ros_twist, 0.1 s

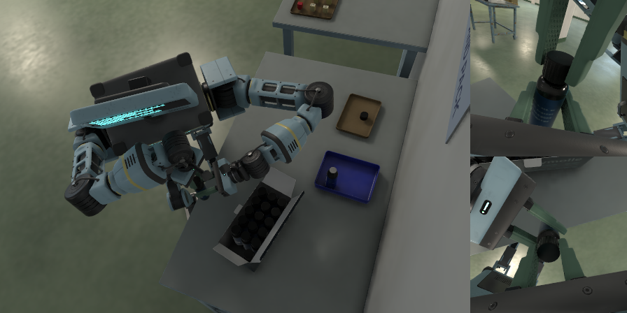R 398 54 1055, 0 1 -100, 72 -70 0, 29. L 398 49 999, -8 -96 -27, -100 9 -1, 36. Base. Camera 991 154 2136, -50 3 -86, 31 94 -14

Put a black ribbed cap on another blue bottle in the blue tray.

right_twist: {linear: {x: 0.001, y: 0.000, z: -0.003}, angular: {x: -0.03, y: 0.02, z: -2.03}}
right_gripper: {position: 0.025}
left_twist: {linear: {x: 0.000, y: 0.000, z: 0.000}, angular: {x: 0.00, y: 0.00, z: 0.00}}
left_gripper: {position: 0.032}
cmd_vel: {linear: {x: 0.000, y: 0.000}, angular: {z: 0.00}}
